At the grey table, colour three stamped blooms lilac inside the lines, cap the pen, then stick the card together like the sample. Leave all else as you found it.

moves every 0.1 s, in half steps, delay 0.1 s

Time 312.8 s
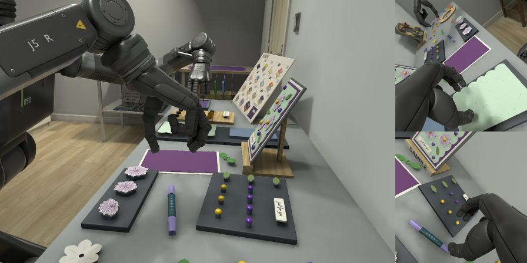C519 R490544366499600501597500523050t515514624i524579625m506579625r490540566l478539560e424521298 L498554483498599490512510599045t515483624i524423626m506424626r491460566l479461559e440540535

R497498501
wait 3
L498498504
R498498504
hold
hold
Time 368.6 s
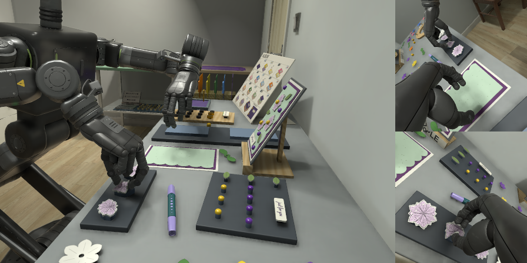C519 R464569380500600500599500489016t515531624i523562625m506562624r490543556l478542551e365526356 L486557446500600500534500594049t515485625i524421625m506421626r490460566l478461559e482529541

Rm500498500r500499503
Rt501507498r500499502
R501490503
R499490502l501499501
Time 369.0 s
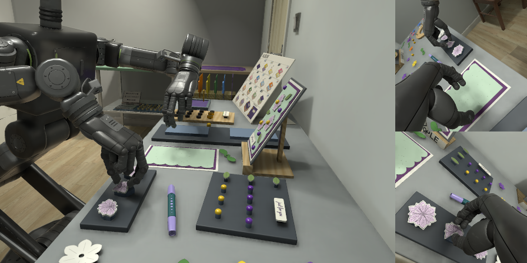C519 R464568380501600500599499489012t515534623i523561625m506561625r490542559l478541553e365526356 L485557446500600500534500594049t515485625i524421625m506421626r490460566l478461559e482529541

R497496501i500498500m500498499
R497498501t500502500r500500501
R499496502t500502500
R499494502t500504500i500498500m500499500
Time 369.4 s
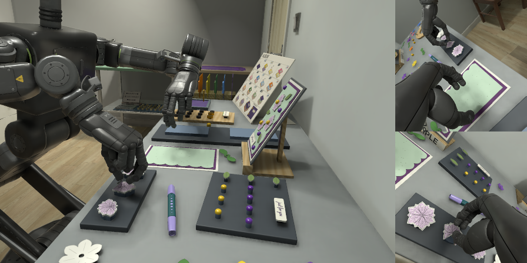C519 R464567380500600500599500489008t516536623i523559625m506559624r490542560l479540554e366525356 L485557446500600500534500594049t515485625i524421625m506421626r490460566l478461559e482529540

Rt500505499i500497499m500498500r500500499l500501499
Rt500506498i500497499m500497499r500501498
Rt500506498l500501498
Rt500506498i500498499m500498499r500501498
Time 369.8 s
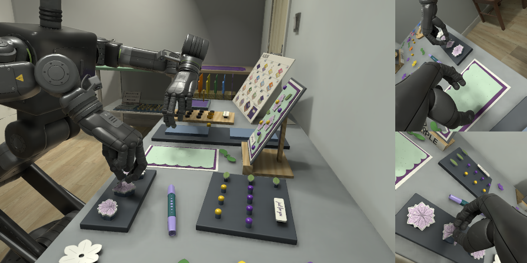C519 R464567380500600500599500489002t516540622i523556624m506557623r490542558l479541553e366525356 L485557446500600500534500594049t515485625i524421625m506421626r490460566l478461559e482529540

Ri500499500
Rt499499500i500501501m500501501
Rt499497501i500503501m500502501r500499501l500500501
R499498502
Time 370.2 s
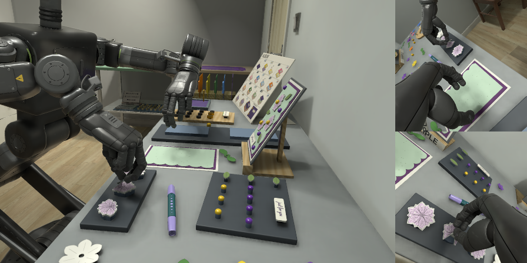C519 R464567380500600500599500489002t516539622i523556624m506557624r490543557l478541552e366525356 L485557446500600500534500594049t515485625i524421625m506421626r490460566l478461559e482529541

R498500504t499500500i500501500r500499502l500499502
Rt500502499i500499500
R501498503t500504499m500499500r499500500l501500500
R501496503t500504499
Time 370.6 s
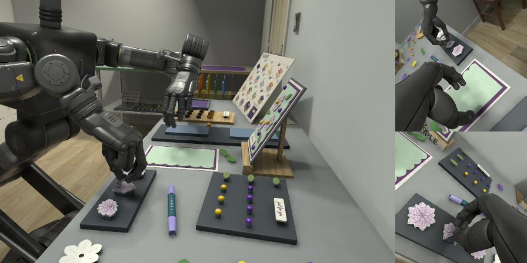C519 R464567380500600500599500489004t516539622i523557624m506558624r490542559l478540554e366525356 L485557446500600500534500594049t515485625i524421625m506421626r490460566l478461559e482529540

Rt500505498i500498499m500498499r500501498l500501498
R499496502500500500500r500501498
Rt501503499i500499500r500501498
Rt500498501i500502501m500502501r499500500
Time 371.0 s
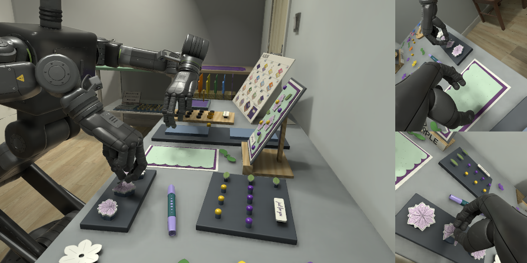C519 R464567380500600500599500489000t516541622i523555624m506556623r490543557l478541552e366526356 L485557446500600500534500594049t515485625i524421625m506421626r490460566l478461559e482529541

Rr500499501l501499501
Rr500499502l501499502
Rt500501499
Rt500503499i500499500m500499500
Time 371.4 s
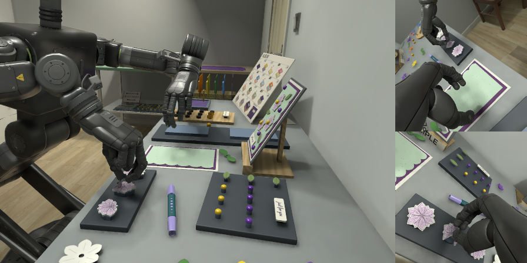C519 R464567380500600500599500489005t516537623i523557625m506558624r490542559l479540553e366525356 L485557446500600500534500594049t515485625i524421625m506421626r490460566l478461559e482529541

Rt500505498i500499499m500499499r500501499l500501499
Rt500505498i500498499m500498499
Rt500506498r500501498
Rl500500499
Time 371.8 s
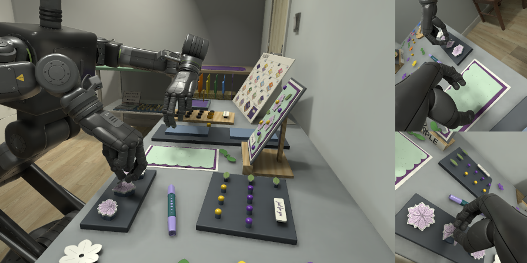C519 R464567380500600500599500489000t516541622i523555624m506556623r490543557l478541552e366526356 L485557446500600500534500594049t515485625i524421625m506421626r490460566l478461559e482529541

Rt500501500i500501500m500501500
Rt500497501i500502501m500502501r500500501l501500500
Rr500499502l501500501
Rl501499502
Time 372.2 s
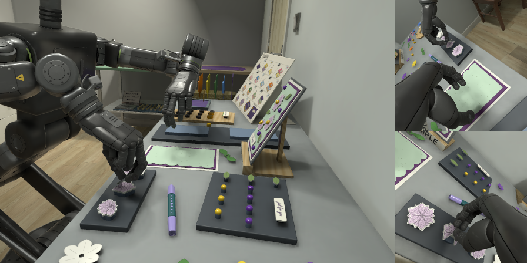C519 R464567380500600500599500489004t516538623i523557624m506558624r490542558l478541552e366525356 L485557446500600500534500594049t515485625i524421625m506421626r490460566l478461559e482529541

Rt500501500
Rt500503499i500499500m500499500
Rt500505498i500499499r500501499l500501499
Rt500506498i500498499m500498499
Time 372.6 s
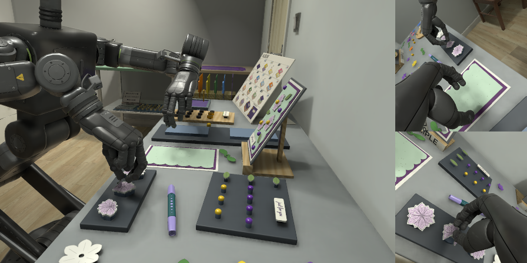C519 R464567380500600500599500489003t516538622i523556624m506557624r490542559l479540553e366525356 L485557446500600500534500594049t515485625i524421625m506421626r490460566l478461559e482529541

Rr500501498l500501498
Rr500501498
Rt500499501i500502501m500502501r500500499
R498496504t500497501i500503501m500503501l500500501
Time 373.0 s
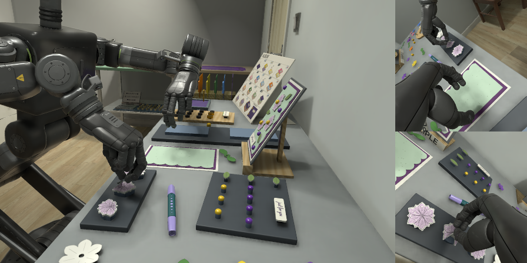C519 R464567380500600500599500489000t516541622i523555624m506556623r490543557l478541552e366526356 L485557446500600500534500594049t515485625i524421625m506421626r490460566l478461559e482529541

R495494502t500491502i501508502m500508502r500499502
R492494503t500482502i501516502m500515502r500499504l501498505
Rt499479501i500518501m500519501r500498508l500499504
Rt499483501i500515500l501498506
